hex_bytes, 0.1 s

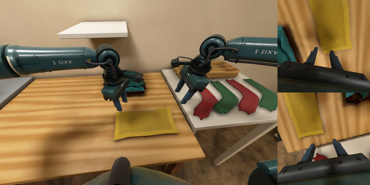R 181 304 343, -19 98 6, -9 -7 99, 59. L -71 328 313, 10 99 4, -35 7 -93, 40. Base. Head -8 40. Camera 1189, 0 64 76, 100 0 0

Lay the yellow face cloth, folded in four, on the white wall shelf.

7D07E77AE80080080068E83380D7F67F97F88B9A4F800800800800800
